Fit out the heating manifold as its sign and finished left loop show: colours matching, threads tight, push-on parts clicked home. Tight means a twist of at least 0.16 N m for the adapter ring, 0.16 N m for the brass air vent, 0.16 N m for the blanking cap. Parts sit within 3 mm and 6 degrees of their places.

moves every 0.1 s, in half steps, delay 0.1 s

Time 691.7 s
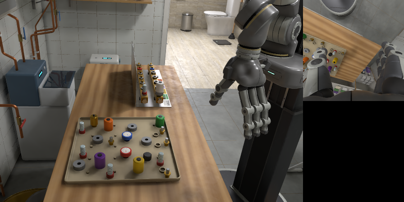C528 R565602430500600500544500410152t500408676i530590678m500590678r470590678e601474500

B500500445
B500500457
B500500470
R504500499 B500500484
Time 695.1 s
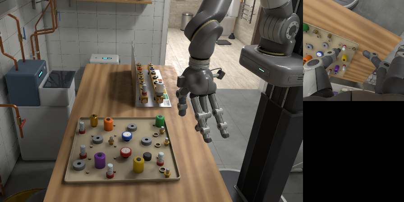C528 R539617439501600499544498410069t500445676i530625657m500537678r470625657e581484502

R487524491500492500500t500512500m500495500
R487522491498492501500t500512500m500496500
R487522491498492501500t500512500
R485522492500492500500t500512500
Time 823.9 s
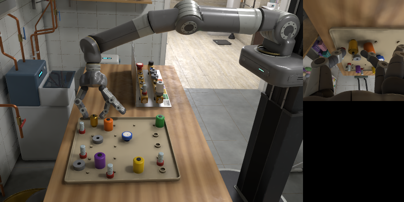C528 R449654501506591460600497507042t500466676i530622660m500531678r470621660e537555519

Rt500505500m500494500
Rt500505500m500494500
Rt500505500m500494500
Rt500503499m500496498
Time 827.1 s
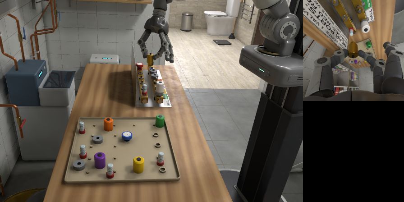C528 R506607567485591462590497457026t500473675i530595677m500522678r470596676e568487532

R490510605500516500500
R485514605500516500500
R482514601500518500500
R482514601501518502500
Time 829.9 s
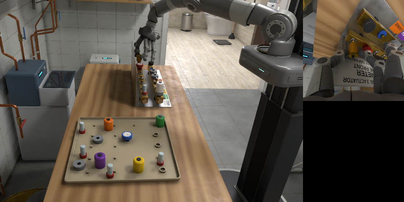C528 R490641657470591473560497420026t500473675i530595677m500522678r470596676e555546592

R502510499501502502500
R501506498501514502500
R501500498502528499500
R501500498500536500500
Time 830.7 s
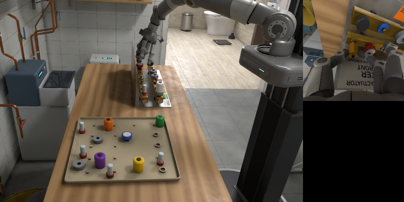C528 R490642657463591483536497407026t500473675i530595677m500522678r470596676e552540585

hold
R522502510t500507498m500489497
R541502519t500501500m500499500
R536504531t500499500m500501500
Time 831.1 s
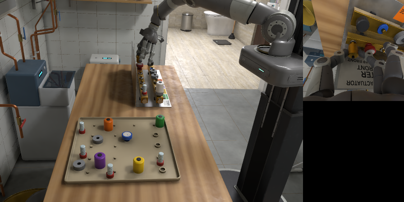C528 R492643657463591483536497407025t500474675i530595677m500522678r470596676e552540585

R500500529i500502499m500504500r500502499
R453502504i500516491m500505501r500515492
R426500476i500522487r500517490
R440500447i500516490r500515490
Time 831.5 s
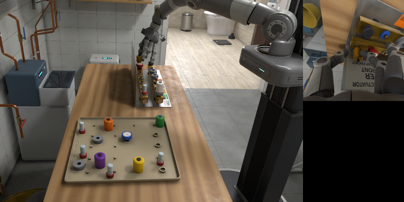C528 R492643661464591482536497407039t500473675i530604672m500535679r470604672e554543590

R489502443i500509494m500487498r500510493
R553500474500502500500i500506495m500495499r500509494
R577496514i500507495m500499499r500508494
R559502551
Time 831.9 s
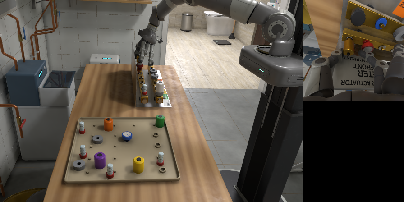C528 R491642653462591483536498407041t500461678i530618663m500525678r470619662e551538582

R503500553t500512498m500501500r500503497
R446500522t500504499i500502498r500503497
R426504483t500501500i500502498r500504496
R445498450e475496459
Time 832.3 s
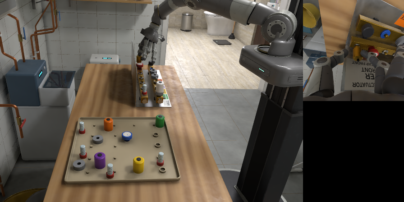C528 R491643661464592482536496407041t500472676i530622659m500536679r470620661e554543590

R493500443m500487498e471466444
R551500476m500495499e492454467
R576496517m500499500
R559502551t500508498
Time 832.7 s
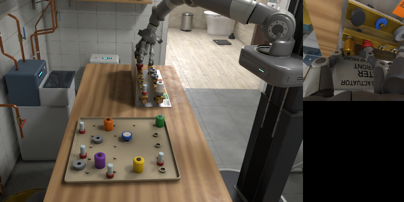C528 R491643653462591483536498407040t500462678i530624658m500525678r470620661e550539582

R505500553t500511497
R446500522t500504499i500501499
R425502485t500501500
R445498450
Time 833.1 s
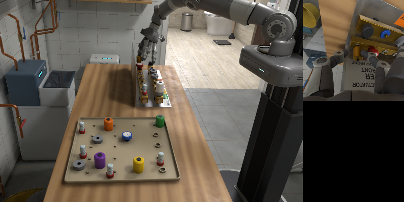C528 R491643661464591482536496407041t500472675i530624657m500537679r470620661e554544589

R493502443m500486498
R551500474m500495499
R578496516m500499500
R559500551t500508498
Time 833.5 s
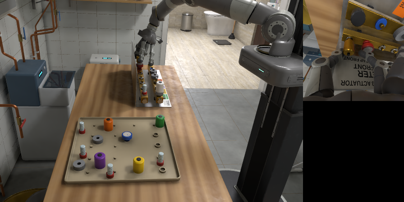C528 R491643653462591483536498407040t500462678i530625657m500525678r470620661e550538582

R503498553t500512497
R446500522t500504499
R424504483t500501500
R445498450m500494499
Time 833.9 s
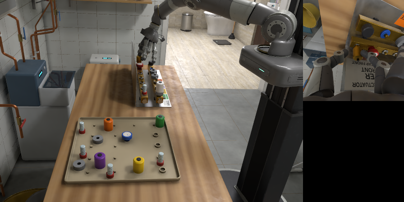C528 R491643661464591482536496407041t500472675i530625657m500536680r470620661e554543590

R494502445m500487497
R553500476m500495499
R577496514m500499500
R559502549t500508498
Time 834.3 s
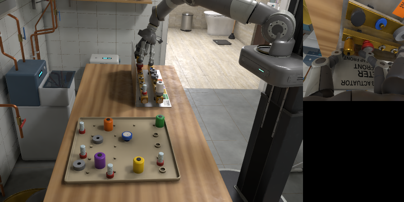C528 R491643653462591483536498407040t500462678i530625657m500525678r470620661e551538582

R503498553t500512497
R447500524t500504499m500501500
R425504485
R445498450
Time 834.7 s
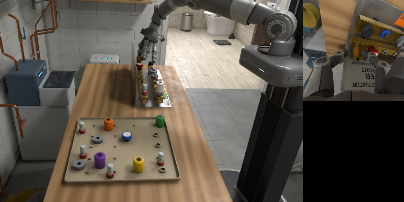C528 R491643661464592482536496407041t500472676i530625657m500536679r470620661e554543590

R493500443m500486498e473462443
R553500474m500495499
R576496517
R559502551m500501500
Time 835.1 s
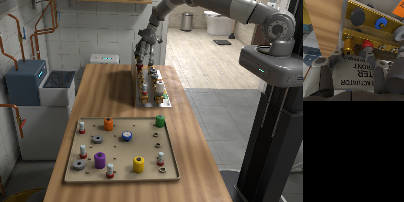C528 R490642653462591483536498407040t500462678i530625657m500525678r470620661e550538582

R506500555t500512497
R449500524t500504499
R426504485t500501500
R445498450m500494500
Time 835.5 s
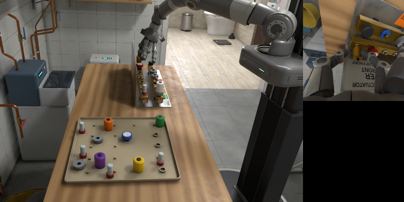C528 R491643661464591482536496407041t500472675i530625657m500536679r470620661e554543589

R493502443m500487498
R551500474m500495499
R577496514m500499500
R560500547t500508498
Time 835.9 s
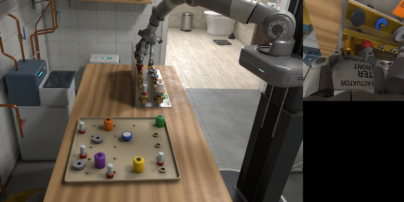C528 R491643653462591483536498407041t500461678i530625657m500525678r470620661e550538582

R507498546t500512497
R449500517t500505499
R426504483t500501500
R448498459
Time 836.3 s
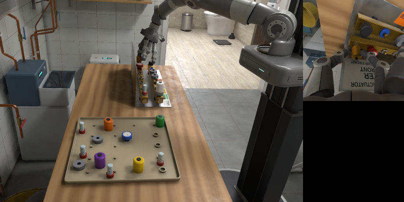C528 R491643660463591482536496407038t500473676i530625657m500533679r470620661e554542588

R494500460m500492498
R548498488m500497499
R575498519m500499500
R556502542
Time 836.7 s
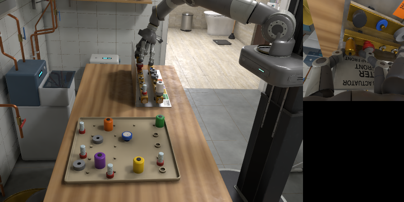C528 R491643655463591483536498407038t500465677i530625657m500526678r470620661e551538583

R505498538t500507498
R452500512t500503499
R426504483500498500500t500501500
R445500471501486502500
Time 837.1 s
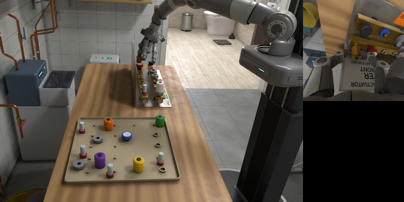C528 R491643660463591482536496407038t500472676i530625657m500533679r470620661e554542589

R483502478502476499500m500491498
R508500493500470500500m500497499
R511496501501468502500
R507500504501468502500m500501500
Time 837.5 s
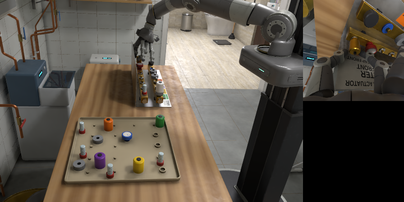C528 R487643656467591476553497415030t500472676i530625657m500525678r470620661e554546590

R506500505500468500500
R510500505500468500500
R512500507500470500500m500499500
R510500505498482501500
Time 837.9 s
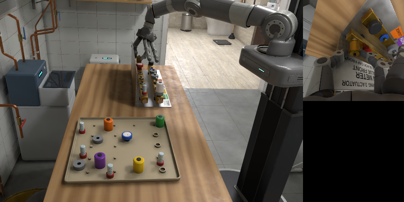C528 R489643657474592469572497431032t500472676i530625657m500527678r470620661e558553597

R507500502
R504500501500500500500
hold
R500500500
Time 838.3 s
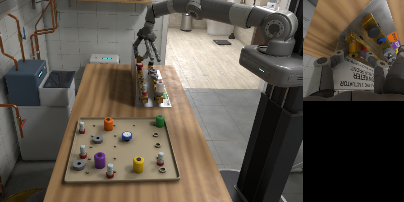C528 R490643657475591467576497435031t500472676i530625657m500526678r470620661e560556600

hold
Rt500505500m500496500
R500500500500502500500m500495500
R500500500t500501500m500499500
R500500500500504500500t500512495i500497503m500482493r500503497
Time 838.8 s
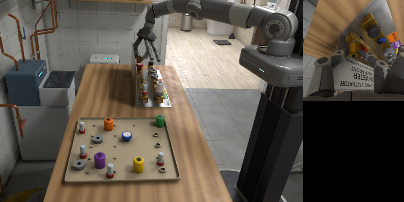C528 R490643657475591468575497434029t500473676i530625657m500525678r470620661e560556600

R499500498500504500500t500524490i500493506m500465483r500499500
R499498498500506500500t500532484i500493506m500453473r500496503
R502498499500510500500t500531485i500492506m500454474r500494504
R502498499500518500500t500531485i500492506r500496503
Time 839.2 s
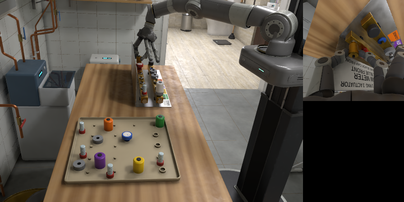C528 R490643657474591468573497431025t500475675i530619661m500523677r470615665e559555599

R501496498500528500500i500492506m500454475r500498501
R503496497500532500500i500492505r500500499e476460463
R501496498500532500500i500492505r500501499
R501496498500530500500i500492505r500503498
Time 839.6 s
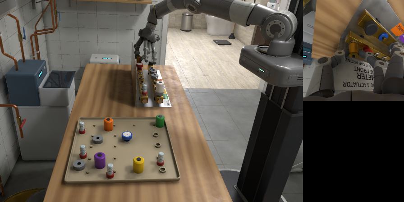C528 R490643657469591473559497419025t500475675i530610668m500523677r470605672e556547593

R501496498500532500500i500492505
R501496498502532499500
R501496498502532499500
R501496498500532500500
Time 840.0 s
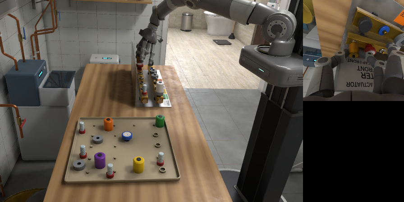C528 R490643657463591482539497408024t500475675i530601674m500523677r470605672e552541586

R501496498500530500500
R501496498500520500500
hold
hold
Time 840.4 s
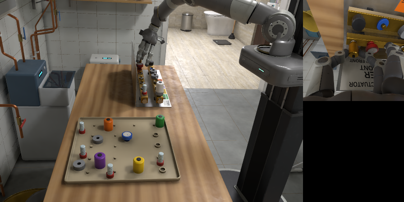C528 R490643657460591489520497402024t500475675i530600675m500523677r470605672e550538581

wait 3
R502494499
hold
hold
Rt500516494m500475490r500502499
R502492499t500499500m500499500r500501500
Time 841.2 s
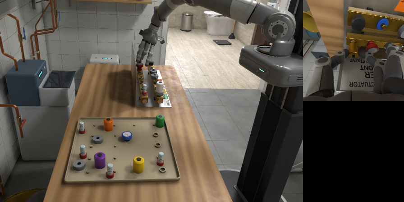C528 R490643657461591489520497402024t500475675i530600675m500523677r470605672e550538581

Rt500499500m500501500
Rt500498500m500502500
Rt500497500m500502500
Rt500497500i500502499m500503500r500502499
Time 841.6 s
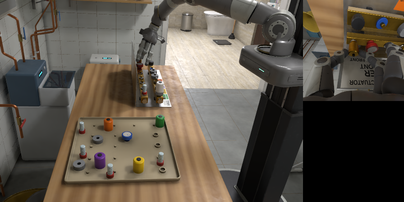C528 R490642657460591489519497402031t500472676i530600675m500526678r470605673e550537581

hold
Rt500498500i500510494r500508494
R500502500t500498500i500514491m500502500r500513491
R500504500t500498500i500514490r500514490
Ri500513490r500511491
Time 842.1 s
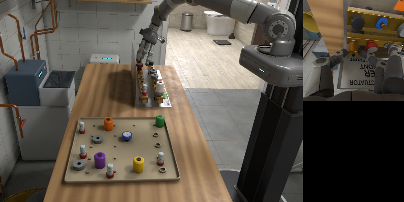C528 R490642657460591489519497402036t500469676i530608670m500529678r470612668e550537580

Ri500511491r500507494
Rr500505496
Ri500505496
R500496500t500491500m500509500r500503497
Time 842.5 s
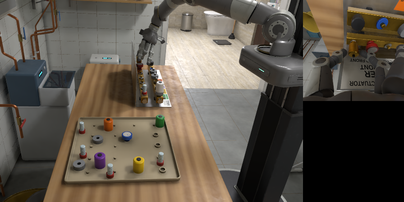C528 R490643657460591489519497402038t500468676i530622659m500530678r470622660e550537581

R500486500t500488500m500512500
R502472491t500489500
R503454476
R506450452
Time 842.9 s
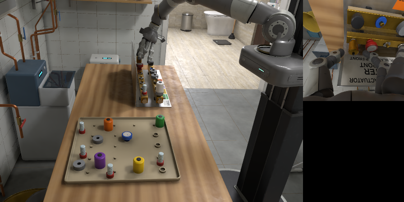C528 R491640656460591489519497402058t500459676i530625657m500540678r470624657e550535579

R512456423m500501500
R519468402
R520476394
R522482393499492496500
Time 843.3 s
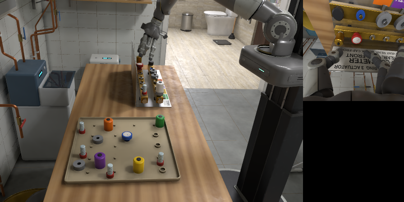C528 R493630641460591490519497402062t500456676i530625657m500541678r470624657e549520566

R520484394500480494500
R518484394502472491500
R518486394502466491500
R518486394502464491500
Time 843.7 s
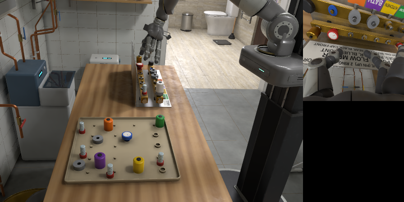C528 R498626618464592486530498405062t500456676i530625657m500542678r470624657e552508550

R520486394502464491500
R518486394502464491500
R518486392503462491500
R518486392503462491500
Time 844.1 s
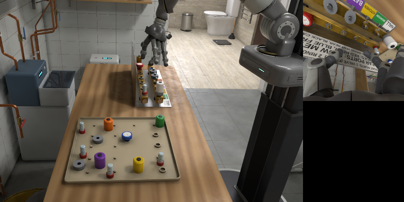C528 R502623594473594480554498416062t500456676i530625657m500542678r470624657e557499538

R520488392504464493500
R518488392504464493500
R516488393505464494500
R513490392505464494500
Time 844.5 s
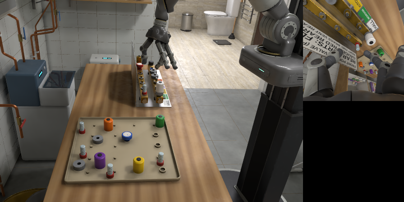C528 R507620571484596478575497434062t500456676i530625657m500542678r470624657e564491525

R509494391507464494500
R503500391507464494500
R498504390507466496500
R492510392507466496500
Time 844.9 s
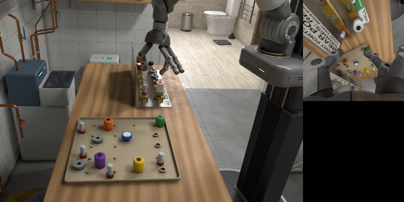C528 R509619547494598480590497457062t500456676i530625657m500542678r470624657e572487513

R487516393507464496500
R479524394506464498500
R471530398506466498500
R464534402508466500500
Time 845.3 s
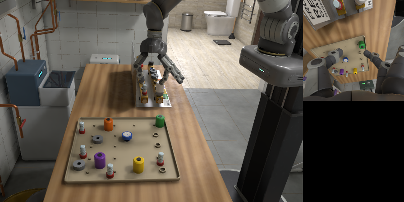C528 R507623523501599485598497483062t500456676i530625657m500542678r470624657e574490501

R459540406508466500500
R456546409506464500500
R453550414507464502500
R454552416507466504500
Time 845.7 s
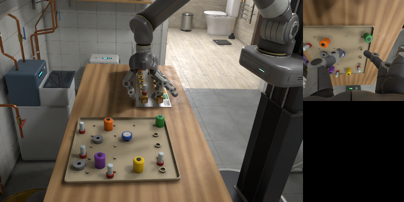C528 R498631502505600492599496509062t500456676i530625657m500542678r470624657e570501490

R456558417506466505500
R462562428505466503500
R470564442505470503500
R480558460504476505500
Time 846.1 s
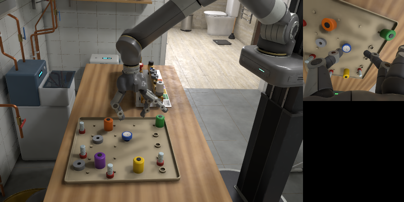C528 R489644485505600499594495535062t500456676i530625657m500542678r470624657e565516481

R489544478504484505500
R494526493501490504500
R498510499
hold
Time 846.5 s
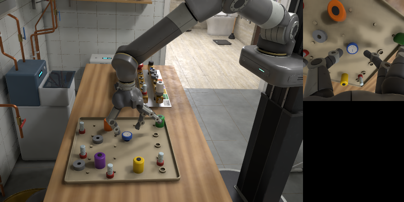C528 R486654478503600502588496548062t500456676i530625657m500542678r470624657e562525477

hold
hold
hold
hold
R499500502
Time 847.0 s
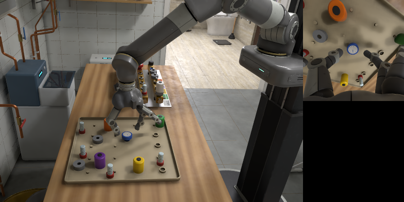C528 R486654478503600502588497548062t500456676i530625657m500542678r470624657e562525478

hold
hold
hold
R500510500t500505500m500495500
R500522500
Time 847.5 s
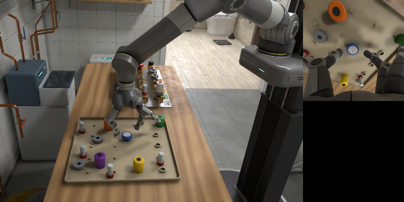C528 R486654479503600502588497548062t500456676i530625657m500542678r470624657e562525478

R500526500t500505500m500495500
R499522498t500505500m500495500
R500516500t500505500m500495500
R500512500t500505500m500495500
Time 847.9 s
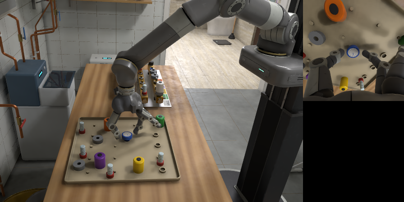C528 R486659479503600502588497548052t500461676i530625657m500536678r470624657e561528477

Rt500505500m500495500
Rt500505500m500495500
Rt500505500m500495500
R501500502t500501500m500499500
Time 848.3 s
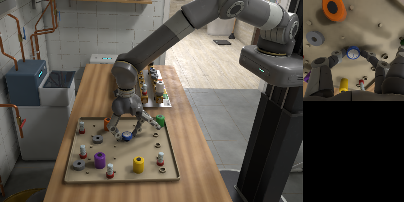C528 R486661478503600502588497548041t500466676i530625657m500530678r470624657e560529477

Rt500509498i500497503m500486496r500497503
R500500500t500519494i500493506m500472489r500493506
Rt500526490i500493506m500462483r500493506
Ri500492506r500492506
